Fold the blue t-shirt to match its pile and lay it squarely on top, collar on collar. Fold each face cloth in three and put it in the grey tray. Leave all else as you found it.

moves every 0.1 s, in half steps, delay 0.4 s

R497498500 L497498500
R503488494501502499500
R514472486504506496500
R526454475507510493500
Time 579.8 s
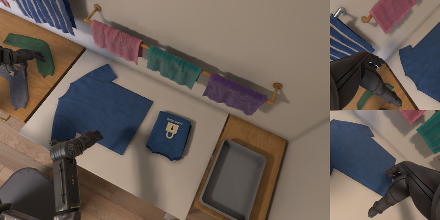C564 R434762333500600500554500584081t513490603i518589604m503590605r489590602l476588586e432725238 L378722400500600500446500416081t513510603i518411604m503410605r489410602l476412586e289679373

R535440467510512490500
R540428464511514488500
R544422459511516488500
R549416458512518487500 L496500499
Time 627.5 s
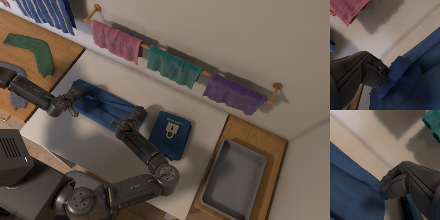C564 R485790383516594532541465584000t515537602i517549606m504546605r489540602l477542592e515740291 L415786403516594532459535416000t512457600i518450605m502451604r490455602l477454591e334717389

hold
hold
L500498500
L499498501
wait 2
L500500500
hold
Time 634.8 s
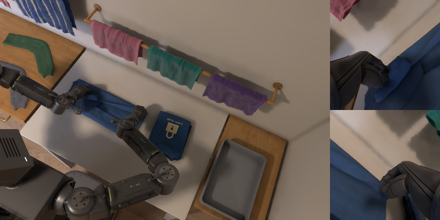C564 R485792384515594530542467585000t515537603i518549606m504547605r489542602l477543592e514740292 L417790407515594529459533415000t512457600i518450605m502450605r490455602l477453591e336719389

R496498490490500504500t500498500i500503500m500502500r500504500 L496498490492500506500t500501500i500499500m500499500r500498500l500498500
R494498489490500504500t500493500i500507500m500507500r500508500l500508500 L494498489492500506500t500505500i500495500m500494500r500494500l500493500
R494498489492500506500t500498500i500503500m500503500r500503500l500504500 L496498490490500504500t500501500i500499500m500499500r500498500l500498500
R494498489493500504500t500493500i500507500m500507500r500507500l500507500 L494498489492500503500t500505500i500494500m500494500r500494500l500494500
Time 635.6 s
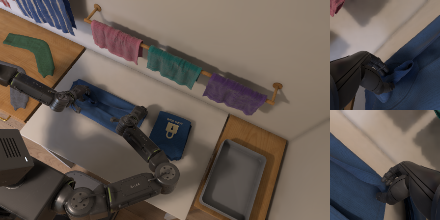C564 R484791381509598519543479588026t512520604i518559605m503559605r489559602l477561592e515738292 L416789404509598518456520412027t513481605i518441605m503441606r490441602l476439592e336715389

R485496469490500504500t500498500m500502500r500502500 L487496473492500506500i500499500m500499500l501499500
R485496469490500504500 L487496473492500506500t500503500i500498500m500498500r500498500l501498500
R484498471490500504500i500501500l500501500 L487494476490500504500
R484498471490500504500r500501500 L487496476490500504500i500498500r500499500l500499500
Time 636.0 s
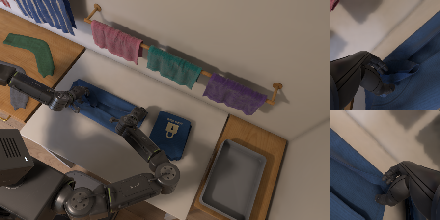C564 R482791378506599514544485589036t512515604i518563605m503563605r489564602l477565592e515737292 L414789401507599513456514411034t513484605i518437606m503437606r489437602l476435592e335714388

R484494471492500503500 L488494475492500503500i500499500r500499500e497486497
R488476475493500504500 L490478479494500503500
R493456482 L493460485494500503500
R493440487496500502500e506462497 L496446490
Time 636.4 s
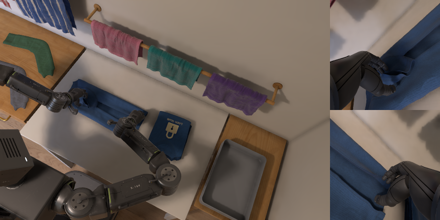C564 R480791373504600508544491589038t512514604i518565605m503565605r489565602l477567592e516735290 L412788397503600508456508411038t512486605i518435606m503435606r489435602l477433592e334713388

R494436489496500502500e504444501 L496442493496500502500
R493436490496500502500 L496442493496500502500
R496436490496500502500 L496444493494500503500
R494436489496500502500e500438497 L498442493
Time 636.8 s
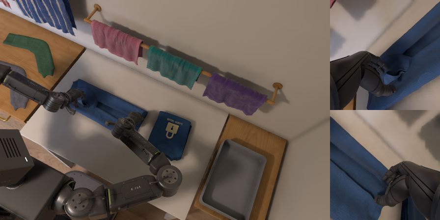C564 R478786369502600504544495590039t512514604i518565605m503565605r489566602l477567592e517733289 L411784394502600504456504410039t512487605i518435606m503435606r489434602l477433592e333709387

R496438490496500502500e497432500 L498444493496500502500
R496456493e496446502 L497460494
L497480497499500501500
R499494499499500501500
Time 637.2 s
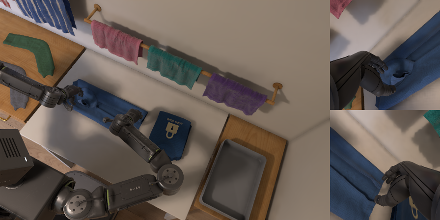C564 R477775367501600502544498590039t512514604i518565605m503565605r489566602l477567592e517725289 L410775393500600501456501410039t512487605i518435606m503435606r489434602l477433592e330704385

hold
hold
R498498496
R498488496e500490500 L497488497e501488499
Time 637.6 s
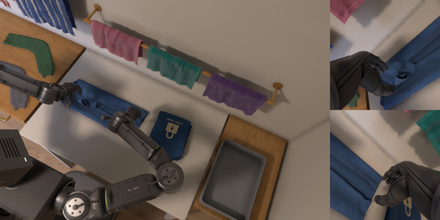C564 R476769366500600501544499590039t512514604i518565605m503565605r489566602l477567592e517716288 L410768392500600500456499410039t512487605i518435606m503435606r489434602l477433592e328700383

R499472499e500474500 L499472499e501470499
R499454499e499458501 L499454499e501456499
R499444499e499450501 L500444497e500450500
R499444499e500448500 L500444497e500450500
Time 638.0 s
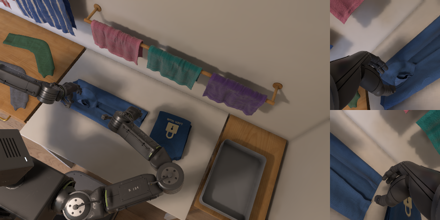C564 R476768366500600500544500590039t512514604i518565605m503565605r489566602l477567592e517716288 L410768392499600500456499410039t512487605i518435606m503435606r489434602l477433592e328699383

R499452499e499454501 L499454499e501454501
R499470499e500466503 L499472499e503466503
hold
hold
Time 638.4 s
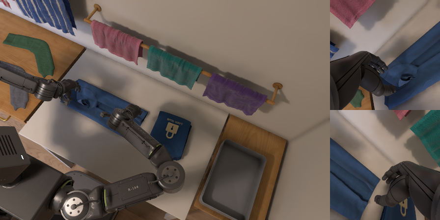C564 R476761366500600500544500590039t512514604i518565605m503565605r489566602l477567592e517710288 L410761392500600500456499410039t512487605i518435606m503435606r489434602l477433592e328693383

L499498499
hold
hold
hold
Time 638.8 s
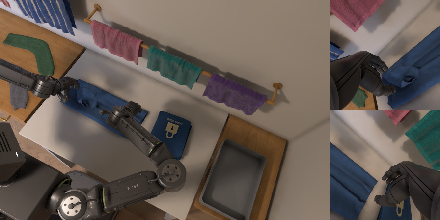C564 R476756366500600500544500590039t512514604i518565605m503565605r489566602l477567592e517703288 L410756392499600500456499410039t512487605i518435606m503435606r489434602l477433592e328687383

B502500508
B506500525
B511500542
B514500551
B513500548
B510500536
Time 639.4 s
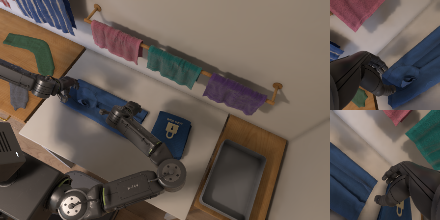C564 R476756367500600500544500590039t512514604i518565605m503565605r489566602l477567592e517703289 L409756392499600500456499410039t512487605i518435606m503435606r489434602l477433592e328687383

B505500518
hold
hold
hold
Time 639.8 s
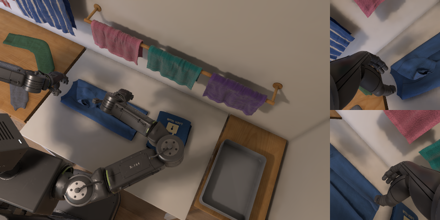C564 R465756383500600500531500595039t512514604i518565605m503565605r489566602l477567592e516703311 L395756399499600499469499405039t512487605i518435606m503435606r489434602l477433592e316687378

hold
hold
hold
hold
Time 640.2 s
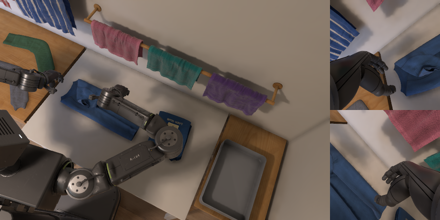C564 R462756386500600500528500596039t512514604i518565605m503565605r489566602l477567592e515703316 L392756400500600500472500404039t512487605i518435606m503435606r489434602l477433592e313686377

R480504509500488500500t500499500m500501500l500501500e490490516 L497504497500514500500m500499500r500499500l500499500
R465510522500478500500i500501500r500501500e485486527 L494510497501528499500t500501500i500499500
R451514534501468499500e477486539 L492516500501540499500l500499500
R447514535503466500500t500499500m500501500l500501500 L489516500501544499500r500499500l500499500
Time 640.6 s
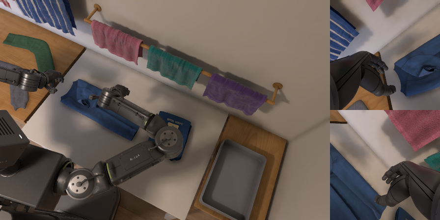C564 R462756386500600500528500596039t512514604i518565605m503565605r489566602l477567592e515703316 L392756400500600499472499404039t512487605i518435606m503435606r489434602l477433592e313687377

R447514535503466500500 L490516499501544499500
R448516534501466501500i500501500r500501500 L491514497501544499500t500501500i500499500m500499500l500499500
R450516532501466501500 L493514499501542499500
R450516532501466501500t501499500m500501500l500501500 L493514499501542499500r500499500l500499500e471528489
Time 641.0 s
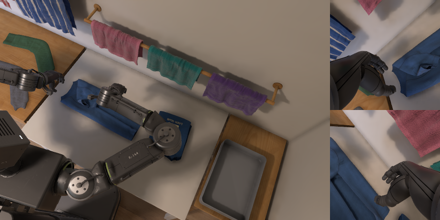C564 R459757388500600500521500598040t512513604i518566605m503566605r489566602l477568592e513701320 L392757400500600500462500407040t512487605i518434606m503434606r489434602l477432592e310688376

R448514534503468500500 L493514499501542499500e476528491
R448514534503468500500t500499500i500501500r500501500 L491516497500542500500t500501500i500499500m500499500e473528491
R448514534503466500500t500499500 L491516497500544500500e481530493
R450516532501466501500t500499500l500501500 L491516497500544500500r500499500l500499500e481528493
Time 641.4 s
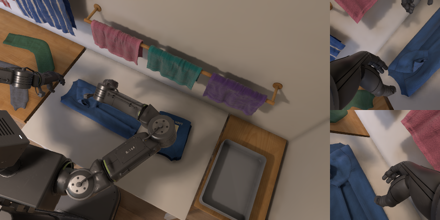C564 R448761395500600501497499600041t512513604i518567605m503567605r489567602l477569592e509702326 L390760400500600501437501423042t512488605i518433606m503433606r489433602l477431592e304692373

R450516532501466501500 L493516499501544499500
R448516534501468501500t500499500i500501500m500501500r500501500 L493516499501542499500t500501500i500499500m500499500
R448514534501466501500 L493516499501542499500
R448514534501466501500t500499500e458508538 L493514499501542499500r500499500
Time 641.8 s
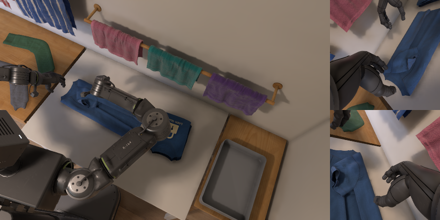C564 R440763401500600501480499598043t513512604i518567605m503567605r489568602l477569592e504704333 L389763400501600501421501439043t512488605i518433605m503433606r489432602l477431592e299697372

R451514534501466501500e457508536 L493514499501544499500
R451514534503468500500t500499500i500501500m500501500r500501500l500501500 L493514499501544499500t500501500i500499500l500499500
R451516534504468501500 L491516497499544499500
R450516532503468503500t500499500 L493516499499544499500m500499500r500499500
